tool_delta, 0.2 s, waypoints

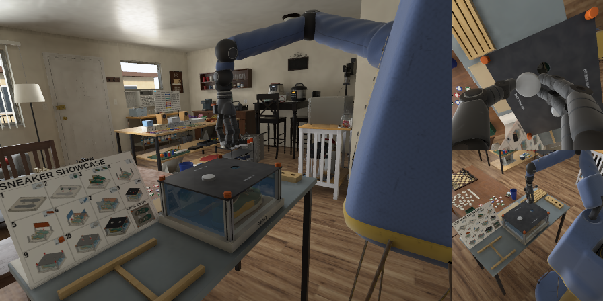R -9 198 1013, -1 100 -1, 47 0 -88, 40, tips 0 -32 176, 15 30 178, -15 30 178. Base. Camera 476, -1 23 97, 100 4 0

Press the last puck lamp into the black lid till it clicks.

R509540516498500500485t500519494i500486496m500486496 B500500500
